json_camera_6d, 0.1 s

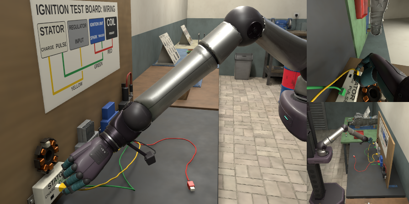R -204 205 674, -72 59 37, -21 31 -93, 3, tips 14 35 124, 16 61 125, 7 45 63, -10 43 56, -22 42 51. Base. Camera 515, 0 -95 -32
{"arm": {"position": [-0.204, 0.205, 0.674], "rotation": [0.661, 0.744, 0.098, -0.215, 0.313, -0.925], "gripper": 0.003, "thumb": [0.014, 0.035, 0.124], "index": [0.016, 0.061, 0.125], "middle": [0.007, 0.045, 0.063], "ring": [-0.010, 0.043, 0.056], "little": [-0.022, 0.042, 0.051]}, "base": [0.000, 0.000, 0.000]}

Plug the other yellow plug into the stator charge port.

{"arm": {"position": [-0.206, 0.205, 0.674], "rotation": [0.657, 0.747, 0.098, -0.217, 0.312, -0.925], "gripper": 0.000, "thumb": [0.017, 0.041, 0.122], "index": [0.017, 0.055, 0.123], "middle": [0.007, 0.045, 0.063], "ring": [-0.011, 0.043, 0.056], "little": [-0.022, 0.042, 0.050]}, "base": [0.000, 0.000, 0.000]}
